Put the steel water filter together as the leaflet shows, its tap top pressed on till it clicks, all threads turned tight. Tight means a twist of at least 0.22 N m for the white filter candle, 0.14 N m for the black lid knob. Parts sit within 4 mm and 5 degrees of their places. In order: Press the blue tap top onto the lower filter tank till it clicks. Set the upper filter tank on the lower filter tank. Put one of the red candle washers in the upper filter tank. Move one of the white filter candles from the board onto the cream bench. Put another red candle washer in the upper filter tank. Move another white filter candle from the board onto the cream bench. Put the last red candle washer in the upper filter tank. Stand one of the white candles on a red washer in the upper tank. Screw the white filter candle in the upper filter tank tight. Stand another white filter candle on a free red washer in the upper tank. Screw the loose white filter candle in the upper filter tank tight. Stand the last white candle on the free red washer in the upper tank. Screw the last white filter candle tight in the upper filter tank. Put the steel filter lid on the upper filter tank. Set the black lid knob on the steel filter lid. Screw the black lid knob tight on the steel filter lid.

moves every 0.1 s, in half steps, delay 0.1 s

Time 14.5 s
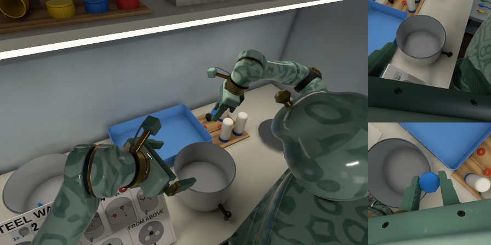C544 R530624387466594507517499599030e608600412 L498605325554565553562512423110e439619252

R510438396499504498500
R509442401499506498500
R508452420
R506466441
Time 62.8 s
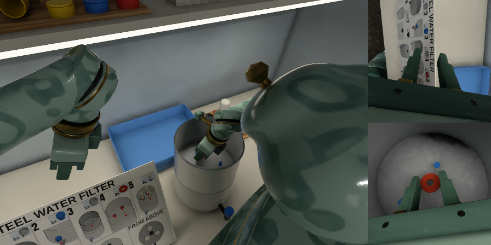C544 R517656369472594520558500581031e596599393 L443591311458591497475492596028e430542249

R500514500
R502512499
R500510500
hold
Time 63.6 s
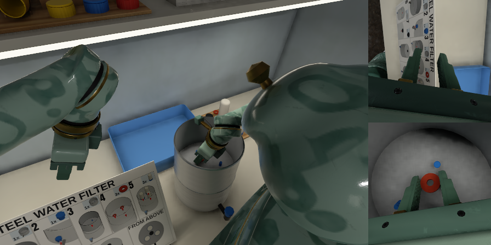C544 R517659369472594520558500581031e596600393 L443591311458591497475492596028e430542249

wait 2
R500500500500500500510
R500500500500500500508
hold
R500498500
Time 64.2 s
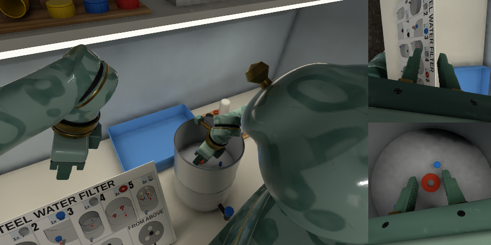C544 R517659369472594519558500581039e596600393 L443591311458591497475492596028e430542249

hold
R503502498
R503504498
R503502498
hold
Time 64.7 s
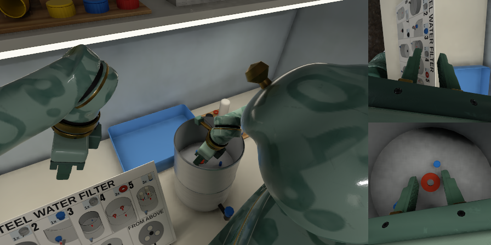C544 R518659369472594520558500581039e596600393 L443591311458590497475492596028e430542249

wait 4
R503500500
hold
hold
hold
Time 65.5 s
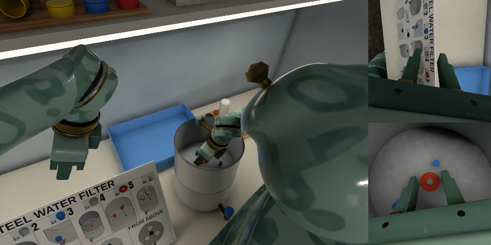C544 R518659369472594520558500581039e596600393 L443591311458591497475492596028e430542249

hold
R499498498500500500489
hold
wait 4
R502482499
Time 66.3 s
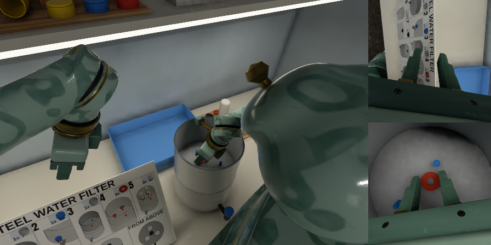C544 R518659369472594520558500581030e596600393 L443591311458590497475492596028e430542249

R501466502
R494466512
R488478524
R484488532
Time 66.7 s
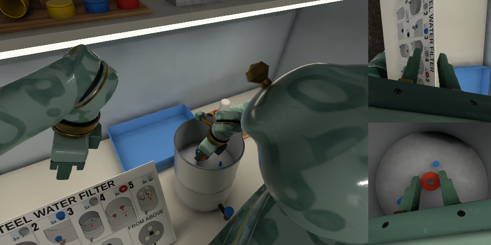C544 R517653372472594519558500581030e596597393 L443591310458590497475492596028e430542249

R487496532
R492500519
hold
R500500500
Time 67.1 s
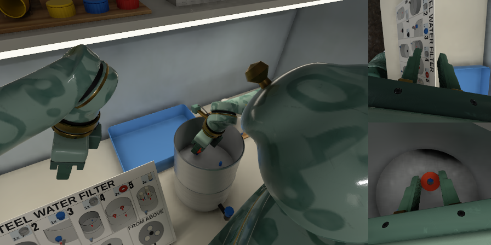C544 R515653376472594519558500581030e596597393 L443591311458590497475492596028e430542249

hold
hold
R500506500
R500514500
R502518499
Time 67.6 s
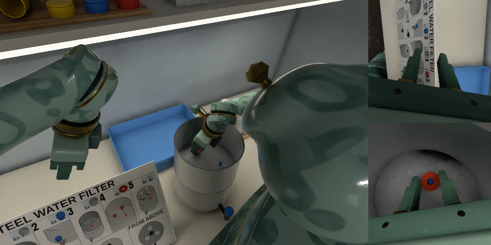C544 R515654376472594519558500581030e596598393 L443591311458590497475492596028e430542249

R502518499
R500518500
R499518498
R499512498
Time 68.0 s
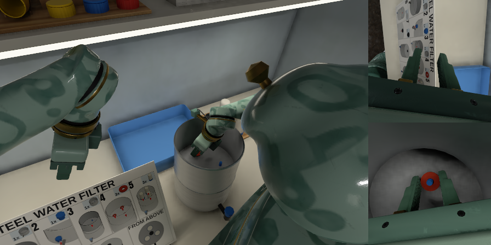C544 R515659376472594519558500581030e596600393 L443591311458590497475492596028e430542249

hold
hold
R502498499
R502498499500500500510
hold
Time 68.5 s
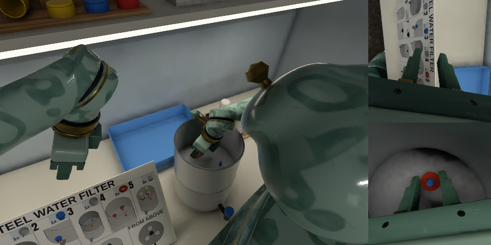C544 R515659376472594519558500581041e596600393 L443591311458590497475492596028e430542249

hold
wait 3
R502472499
R504442492
R510418477
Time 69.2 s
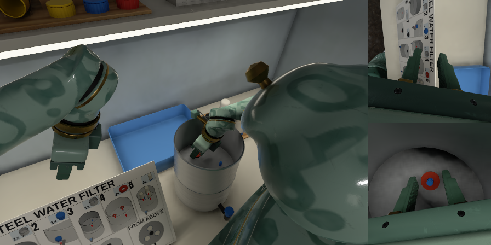C544 R515655376472594520558500581040e596597393 L443591311458591497475492596028e430542249

R516404468
R513392478
R509384496502502499503
R518394524502508499500
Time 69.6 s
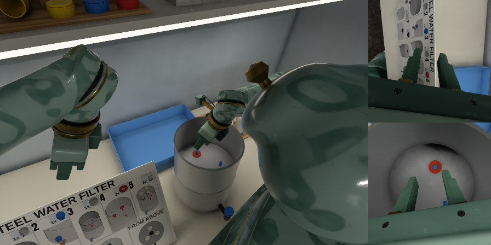C544 R517630371472594520559500581043e596586394 L443591311458590497475492596028e430542249

R533408550503514500506
R551442577503520500500
R563478593504526502505
R568502602505528504500
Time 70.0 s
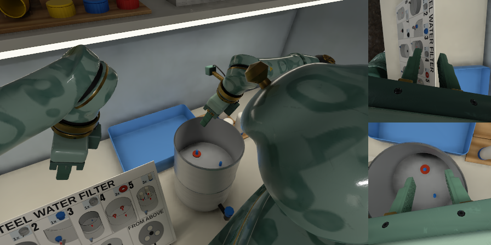C544 R526617384474593525567499574055e610581391 L443591310458591497475492596028e430542249

R566514603508528504506
R566518603508528504500
R568522602506530505505
R565534599506528505500
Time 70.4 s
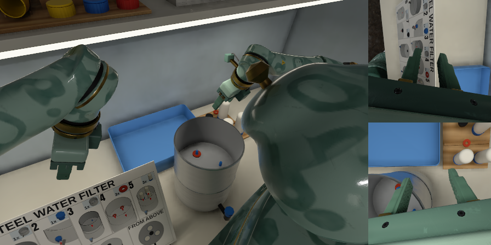C544 R540620406477591534581499558066e625584384 L443591311458591497475492596028e430542249

R560550592508524507500
R550574575506520505500
R536594553505516504500
R521610531504510502500
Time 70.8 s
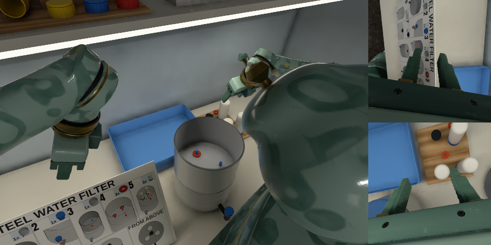C544 R552633423480589541590500544065e632586379 L443590311458591497475492596028e430542249

R510610513503504500503
R502590503
R499566498501500502500
R500534497
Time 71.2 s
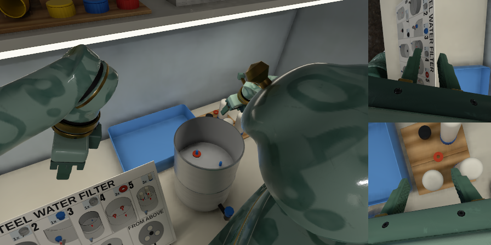C544 R554655427481588543591500541068e631590380 L443591311458591497475492596028e430542249

hold
R500502497
hold
hold
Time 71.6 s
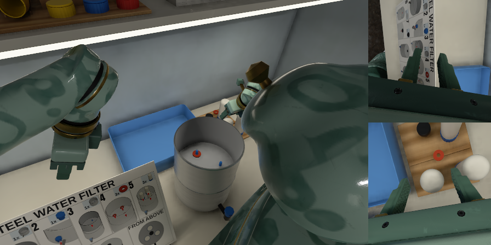C544 R554656426481588543591500541068e631590380 L443591311458590497475492596028e430542249

hold
R500522500e492498506
R498548501
R498558504500500500500
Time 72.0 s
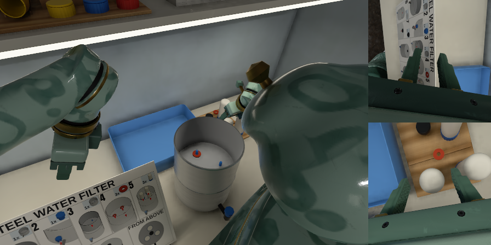C544 R554661427481588543591500541068e629590381 L443590310458590497475492596028e430542249

R500562500
R500548500
R500536497
R502520499
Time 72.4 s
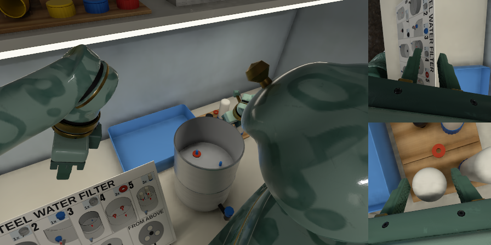C544 R554672427481588543591500541068e626594382 L443591311458590497475492596028e430542249

hold
hold
R499498498500500500460
R499498498500500500460
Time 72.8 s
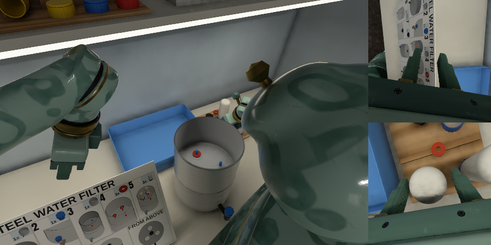C544 R554674427481588543591500541054e626594382 L443591311458590497475492596028e430542249

R500498500500500500460
R500498500500500500490
R500498500500500500490
R502498499500500500490
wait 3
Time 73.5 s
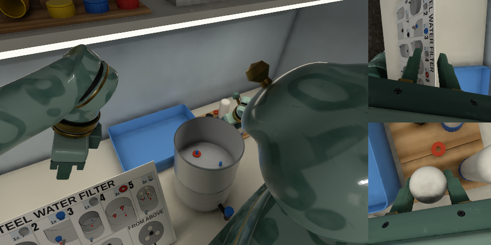C544 R554674427481588543591500541047e626594382 L443591311458590497475492596028e430542249

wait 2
R503482485499492498500
R509468466497482500500
R516472438497468500500
R523484415496458498500
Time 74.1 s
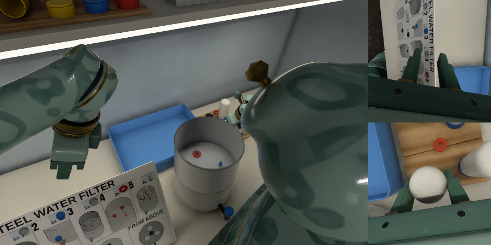C544 R556669420476589539585500552047e632591379 L443591311458591497475492596028e430542249

R526494405497452500500
R524502403498450501500
R526504405501450502500
R522504410502454503500
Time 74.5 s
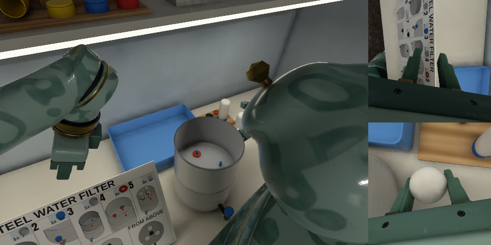C544 R561669400465589528561500579047e642585370 L443591311458591497475492596028e430542249

R517504427501464504500
R512502450500474503500
R508500474
R503500490500496500500
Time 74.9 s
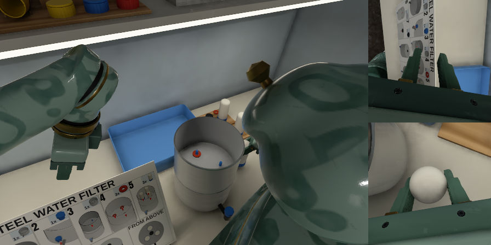C544 R564670388458589520544500590047e646582365 L443591311458591497475492596028e430542249

hold
hold
R500514500
R502528499
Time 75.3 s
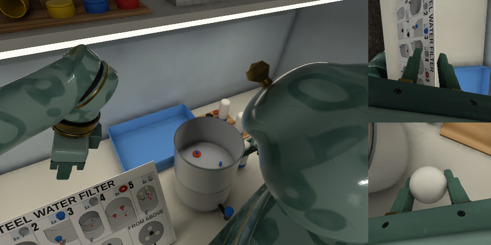C544 R564672388458589520544500590047e646582366 L443591311458590497475492596028e430542249

R502530499
R502522499
R500510497
hold
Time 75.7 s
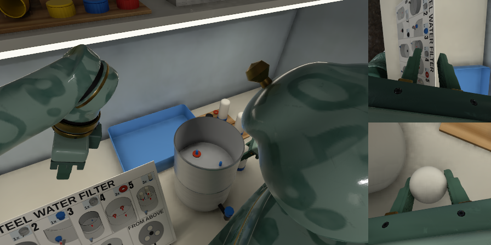C544 R564676388458589520544500590047e644584367 L443591311458590497475492596028e430542249

hold
hold
R500500500500498500513
hold
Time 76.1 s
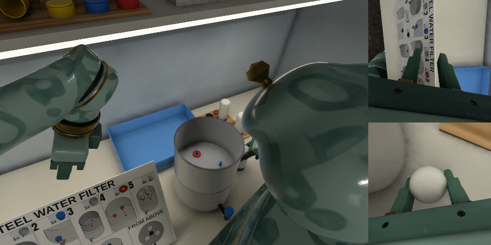C544 R564676388458589520543500590060e644584368 L443591311458590497475492596028e430542249

R500500500498500501500
hold
hold
hold
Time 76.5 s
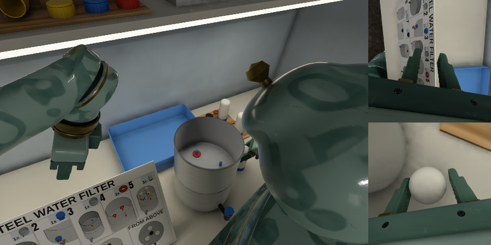C544 R564676388458588520543500590060e644584368 L443591311458590497475492596028e430542249

R500474500
R500444500e524484472
R500418503500504500500
R498410511499510498497
